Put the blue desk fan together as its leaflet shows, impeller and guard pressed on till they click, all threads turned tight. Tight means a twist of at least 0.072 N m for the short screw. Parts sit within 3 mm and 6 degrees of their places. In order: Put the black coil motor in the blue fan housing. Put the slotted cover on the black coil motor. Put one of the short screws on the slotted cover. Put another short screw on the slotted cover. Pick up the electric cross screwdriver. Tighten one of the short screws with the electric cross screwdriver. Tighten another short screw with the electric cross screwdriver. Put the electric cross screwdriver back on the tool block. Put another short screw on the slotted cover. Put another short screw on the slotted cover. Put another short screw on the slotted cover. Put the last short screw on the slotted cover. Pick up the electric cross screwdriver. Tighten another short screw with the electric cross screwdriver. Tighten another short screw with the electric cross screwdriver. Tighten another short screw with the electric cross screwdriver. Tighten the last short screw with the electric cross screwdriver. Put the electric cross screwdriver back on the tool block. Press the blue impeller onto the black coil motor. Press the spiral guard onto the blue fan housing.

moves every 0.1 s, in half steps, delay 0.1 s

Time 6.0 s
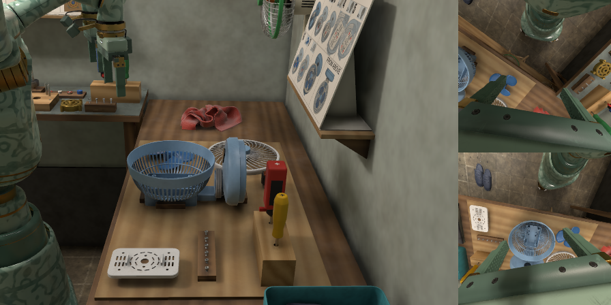C525 R434597532499600500454500589110e387525480 L403605609500600501454500589110e372551674

hold
B501499498
B504496494
R500500500 L500500500 B509492487
B513487481
B517483475
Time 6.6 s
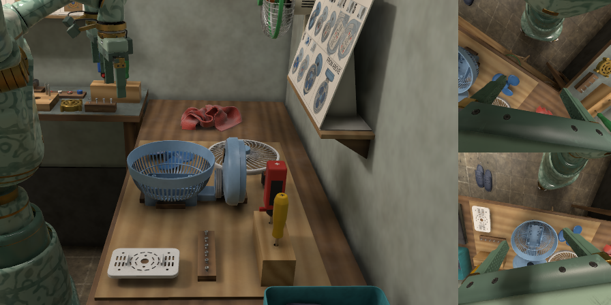C525 R435597530500600500456500590110e387525478 L406604607500600500456500590110e376551672

B520480470
B522478465
B524475462
B526473460
B527472458
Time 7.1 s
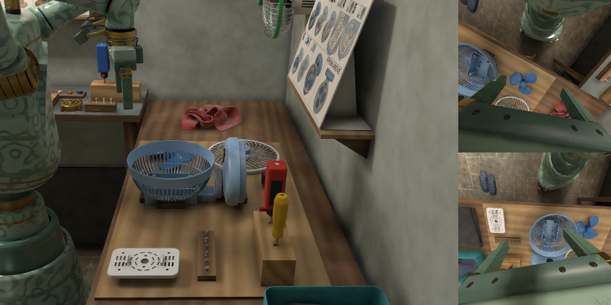C525 R445597510500600500468500595110e391525466 L427605590500600500468500595110e402551660

B528472457
B527472458
B526473460
B524475463
B522478466
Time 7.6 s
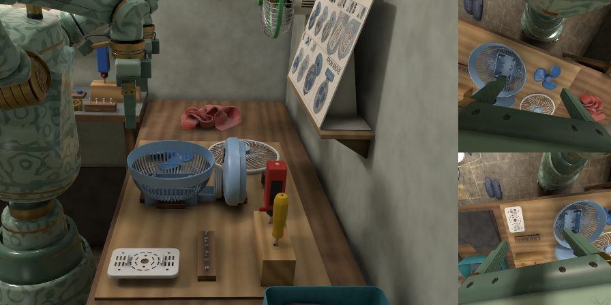C525 R453597484500600500483499599110e393525449 L448605566500600501483499598110e434551640

B519481471
B516484475
B512488481
B508492488
B504496495
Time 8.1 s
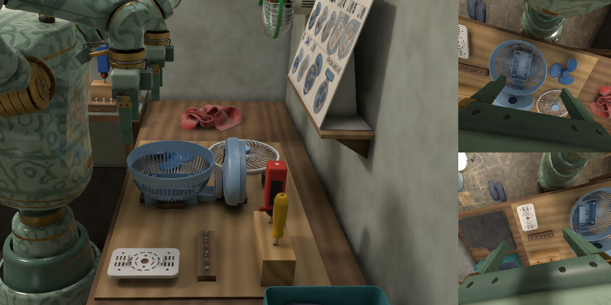C525 R456597468499600501493499600110e393525438 L458605550500600501492499600110e454551623

hold
hold
hold
hold
hold
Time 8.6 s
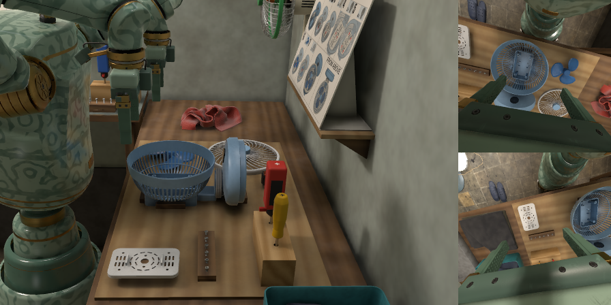C525 R456597467500600500493499600110e393525437 L459605550500600501492500600110e455551622

R499500496
R498500486501496497500
R496504470503492497500
R493512454505488496500
R490522444507482496500
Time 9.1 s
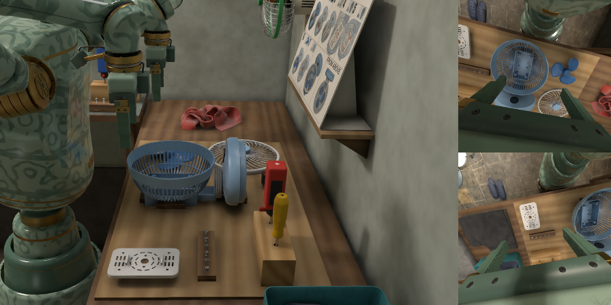C525 R456597464501600502490498599110e391528434 L459605550500600500492500600110e455551622

R489534440509474495500
R489548440509466495500
R493562447509458495500e483598440
R500576462509450495500e500612441
R508586480505442496500e519616450
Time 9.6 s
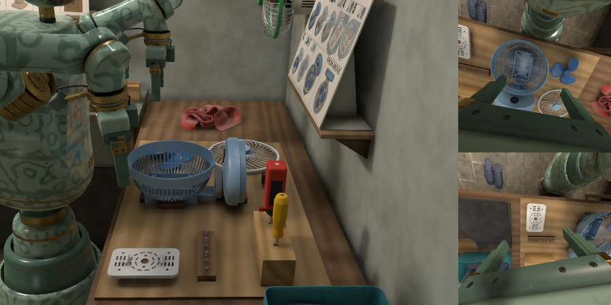C525 R454610448504599513460490591110e384548419 L459605550500600500492500600110e455551622

R517588501503434495500e538612460
R526584517498428494500e556606471
R534576527494424496500e567592480
R538566534490424495500e579576491
R540552538487428494500
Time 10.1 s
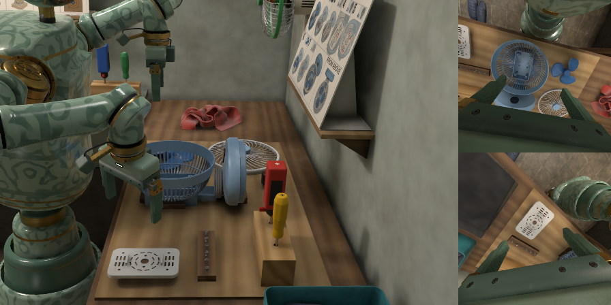C525 R461632450499599514413492548110e395577410 L459605550500600500492500600110e455551622

R537536536486436494500
R533526529486444494500e564528509
R528516522488456495500e551512509
R519508515491470497500e533500506
R511504507495484497500e519504506
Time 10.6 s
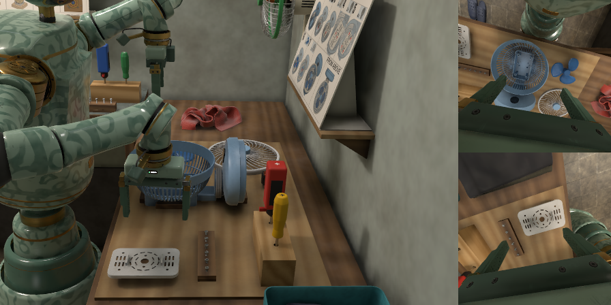C525 R470640458499600502400499498110e413587412 L459605550500600501492499600110e455551622

R503500503497494499500e507504502
R498500501
hold
hold
R512480524502518499460 L497500530
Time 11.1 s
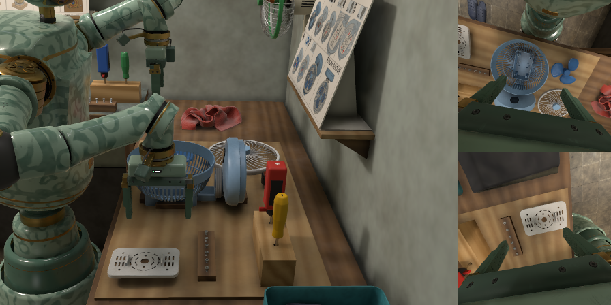C525 R471641459500600500400500493110e416588412 L459605550500600501492499600110e455551622

R527462550506536498460 L495498563
R539452574506548498460 L495498590
R546450584506552498480 L495500601
R552456588508552498500 L493500603
R554464590508548498500e583480549 L493498603
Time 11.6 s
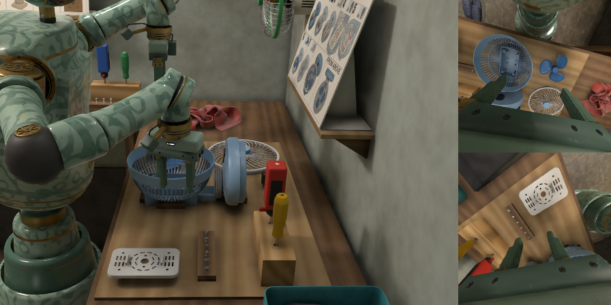C525 R480630475502600504405500530049e430587418 L458605569500600500492500600110e450552638

R559472590507546496500 L494498605
R562476589507544496500 L494498605
R568484587507542496500 L494500599502500499500
R572492586504538494500 L495498588
R573500583504536492500 L497498570
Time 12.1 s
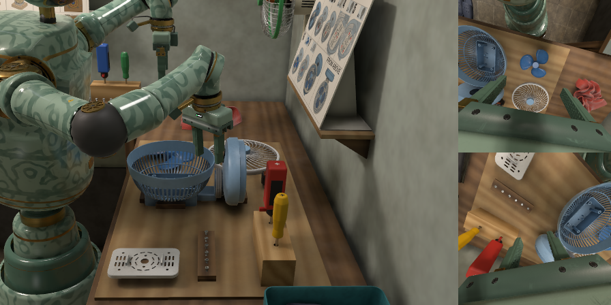C525 R496624499507599508424500566049e451583434 L456605596500600500492500600110e434556663

R575506583506536492500 L498498551
R575512581506536492500 L498500528
R572518580506538492500 L499498509
R570524580504540492500
R569528583504540492500
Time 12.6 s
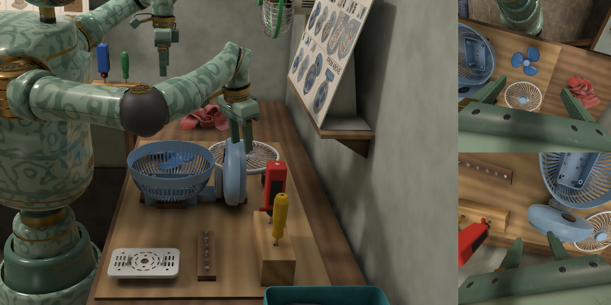C525 R516627521514599508451500587049e466582456 L455605605500600500493500600110e426559670

R563536585504540492500
R556542583503542491500
R552548582501544489500
R545552582501544489500
R538554578501544491500
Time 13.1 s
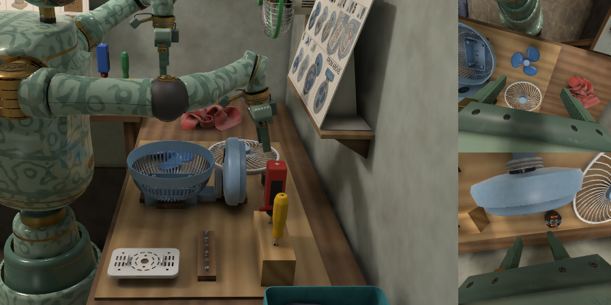C525 R530636542521598503484500599049e473585484 L455605605500600501492499600110e426559670

R529554570501542491500
R521546558499534492500
R514534542500524494500
R504520520501514496500
R501508504
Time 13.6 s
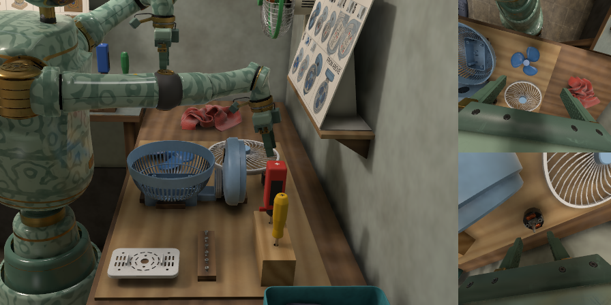C525 R537649560526596495519500598049e467591516 L455605606500600501492500600110e426559670

hold
hold
hold
hold
hold
hold
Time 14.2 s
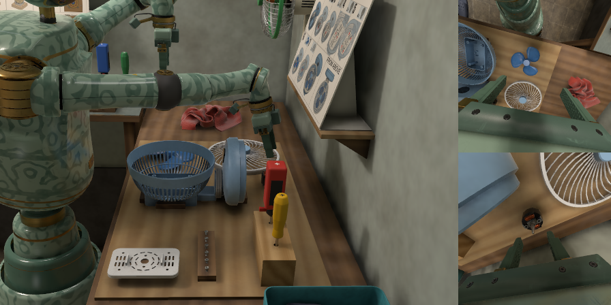C525 R538650560527596495520500598049e467591517 L455605605500600500492500600110e426559670

hold
R501520497
R503540497
R501546497
R501540497
R501524497
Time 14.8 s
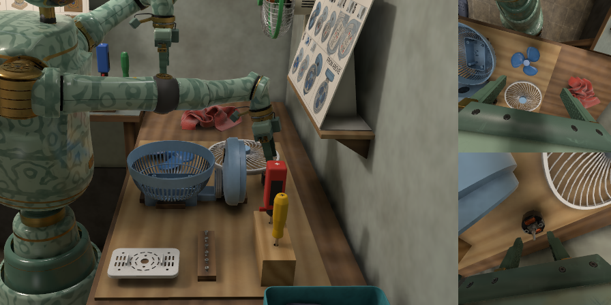C525 R538656560527596495520500598049e465595520 L455605605500600500492500600110e426559670

Re486502528
hold
L498500501
R499500498500500500460
R499500498500500500460
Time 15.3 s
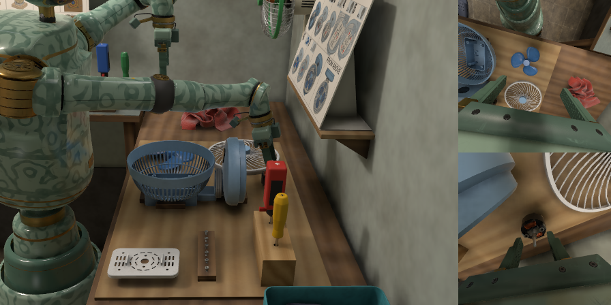C525 R538659559527596495520500598049e463596524 L455605606500600500492500600110e426558670

R498498501500500500465
hold
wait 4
R498496501
hold
hold
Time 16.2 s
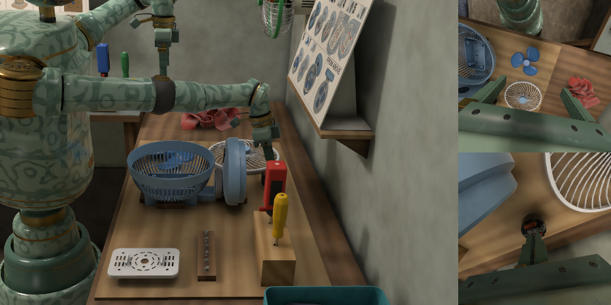C525 R538660559527596495520500598005e463597524 L455605606500600500492500600110e425558670

R493474504
R485452511500498500500
R467438528500496500500e523466455
R450432548500496500500
R445432564500496500500
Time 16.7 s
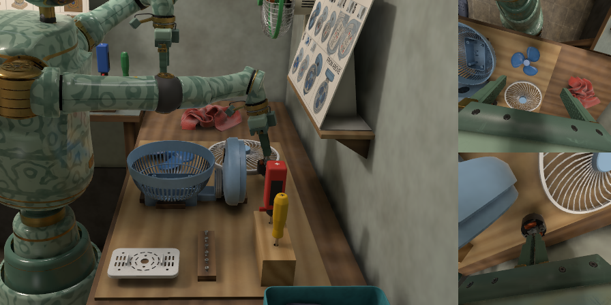C525 R533650564527596495518500598005e467593516 L456605605500600500493500600110e425559670

R448434572499496498500
R438440568
R429442554500498500500
R418444533
R411446510502500499500e516456457
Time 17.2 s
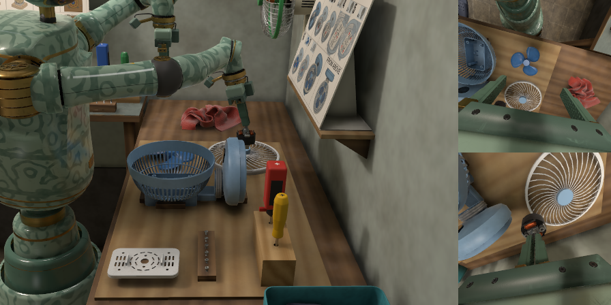C525 R517634580527596495516501599005e466584520 L455605606500600500493500600110e426559670

R406450490502504499500e516450451
R407456471e512448446
R413462452500504500500
R420470435498506501500
R427478423
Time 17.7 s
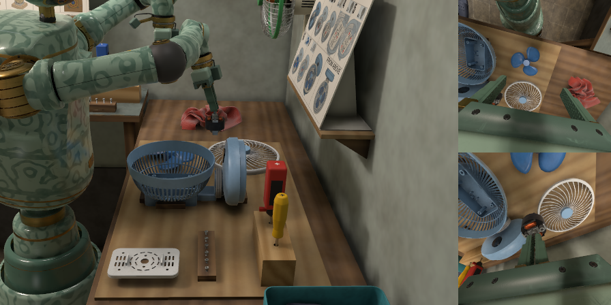C525 R493623573528596495518500598005e469571506 L455605606500600500492500600110e425558670

R431488417
R435506416501502502500
R438526419e501502426
R444548424
R452562429498498501500
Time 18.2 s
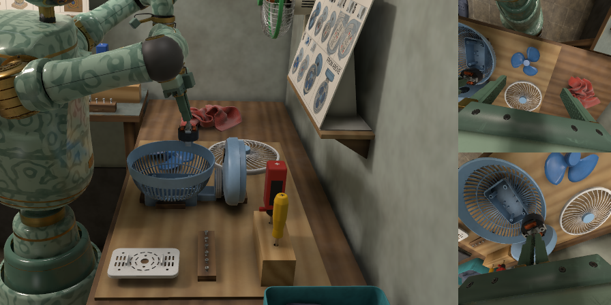C525 R476625552528596494520500598005e470565486 L455605605500600500492500600110e425559670

R459566438
R462562449
R474554466
R489544485e505540488
R497524497e504528499
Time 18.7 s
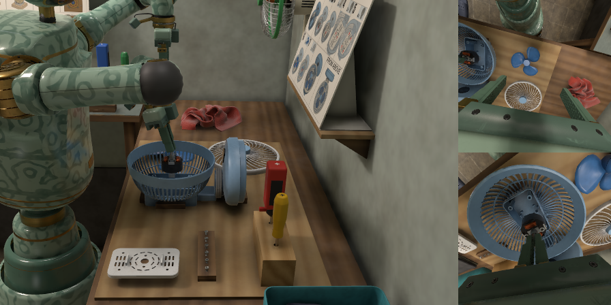C525 R467641539528596494519500598005e471573474 L455605605500600500492500600110e425558670

R498506501e502508499
Re500498500
hold
hold
hold
hold
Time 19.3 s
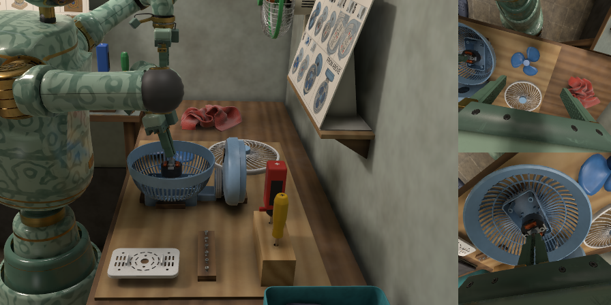C525 R467645539527596494519501598005e471577474 L455605605500600500492500600110e426559670

hold
R499512492503498501500
R502528487
R500536487
R498536494501500502500
R497534499
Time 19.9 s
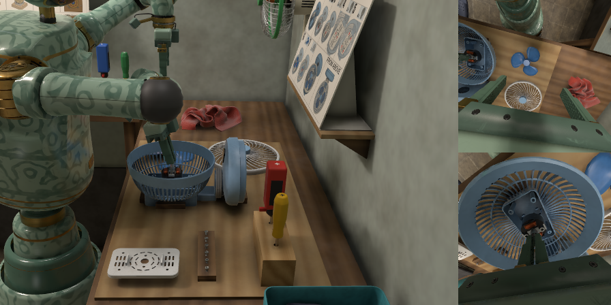C525 R468650537527596495518500598005e471582471 L455605605500600501493500600110e426559670

R498528501500500500500
R498524501
R497520499
R497510499
hold
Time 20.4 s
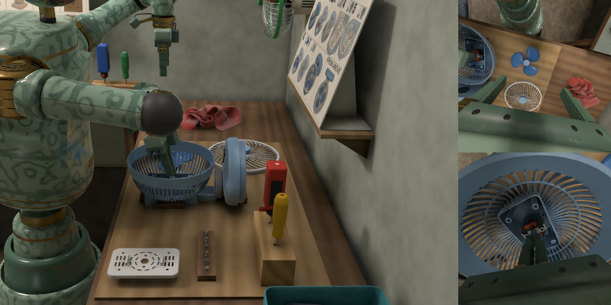C525 R467658537526596495518500598005e471589471 L455605605500600500492500600110e426559670

hold
hold
R500502500500500500525
hold
hold
hold
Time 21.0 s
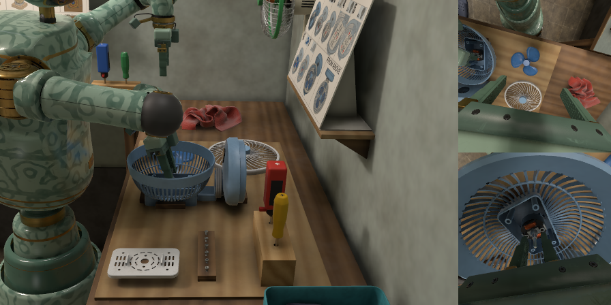C525 R467659537526596495518500598030e471589471 L455605605500600500493500600110e426559670

hold
hold
R498478501500500500540
R499456498500498500540
R504444486501488502540
R509442470499474504531
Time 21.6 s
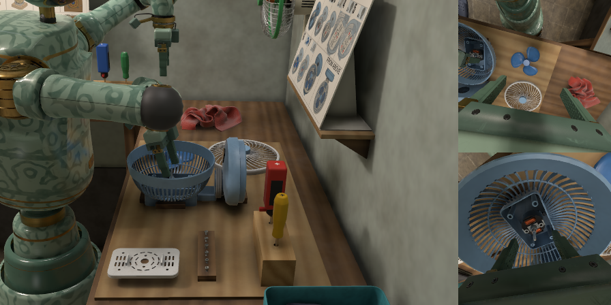C525 R467654537526596496518500598069e471585471 L455605606500600500492500600110e426559670

R515444449500460506500e470490415
R516452432499450509500e457504394
R511464419499446509500e444512392
R506472414497444509500e436514393
R503478417496444508500
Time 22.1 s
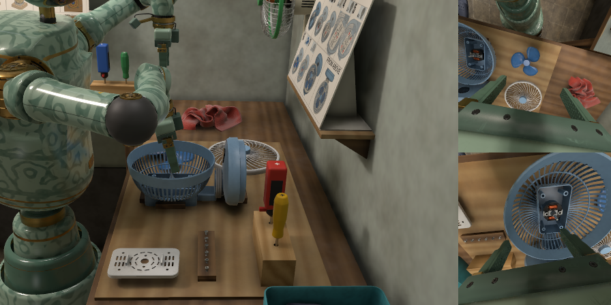C525 R471640520520598506475499597100e462583448 L455605605500600500493500600110e426559670

R503482423494444508500
R502490428494444508500
R498502429494444506500
R490514423494444506500
R484524419492444507500
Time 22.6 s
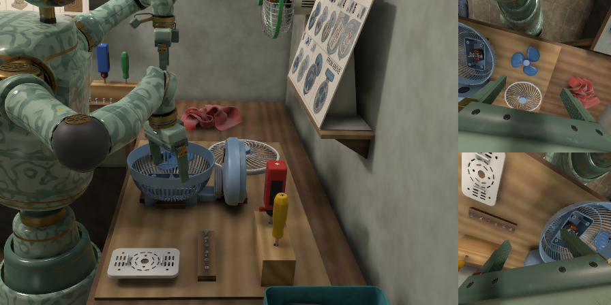C525 R472637502510599510434500575100e445586428 L455605606500600500492500600110e425559670

R483532415491444505500
R482536411490442503500
R481540407490442503500
R477542404490444503500
R479544410492450502500
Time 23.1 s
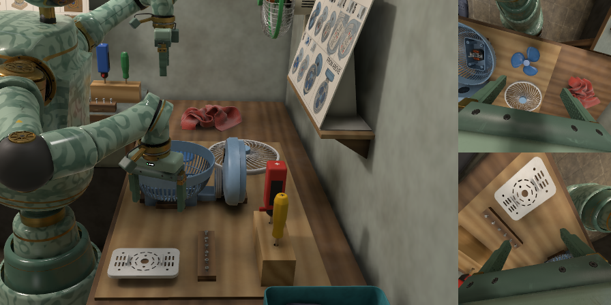C525 R467647476501600505404500526100e426590416 L455605605500600500492500600110e426559670

R482542420492456501500
R486536437494466500500
R490528455496476499500
R494516475498488501500
R498504492498496501500
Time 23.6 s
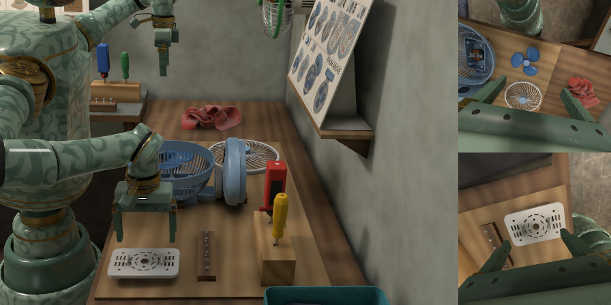C525 R463657459500600500400500495100e411589411 L455605605500600500492500600110e426559670

hold
hold
hold
R498500501
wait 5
R500500500
hold
R500500500
hold
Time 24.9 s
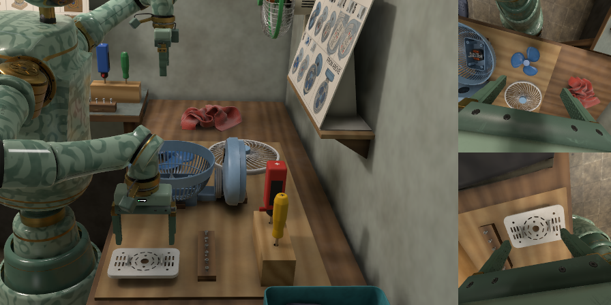C525 R463657459500600500400500494100e411589411 L455605605500600500493500600110e426559670

hold
R497516499
R497532499
R497538499
R497538499
R496536499
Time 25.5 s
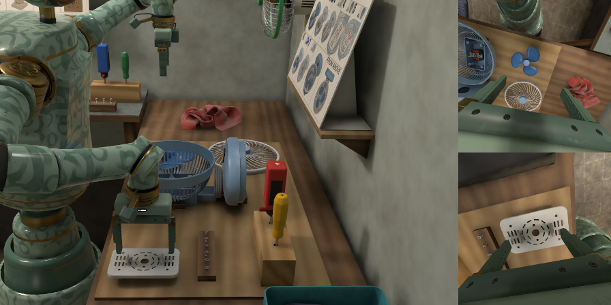C525 R463664458500600500400500494100e411590411 L455605605500600500492500600110e426559670

R496528499
R497516499
hold
hold
hold
R498500501500500500472
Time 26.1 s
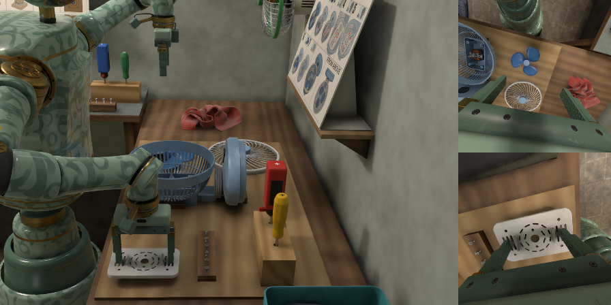C525 R463669458500600500400500494100e412591412 L455605605500600500492500600110e426559670

hold
hold
R500498500
hold
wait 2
R500478500
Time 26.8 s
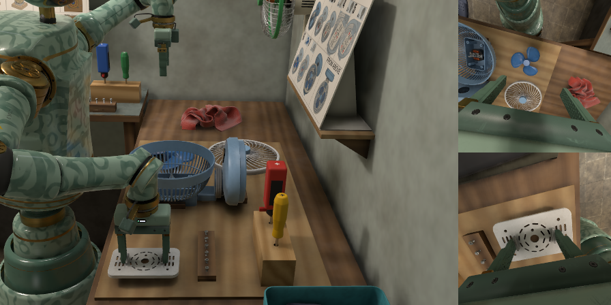C525 R462669458500600500400500494078e412591412 L455605605500600500492500600110e426559670

R499454504
R500436527
R504428551
R507424567
R506422576
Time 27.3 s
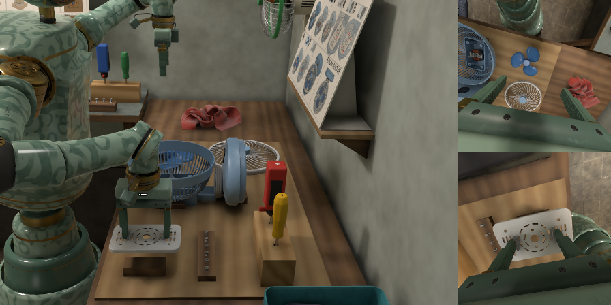C525 R463657463500600500400500494078e414590412 L455605605500600501492499600110e426559670

R506428582e576492528
R506440590
R507454599
R506468603503500501500
R507480607
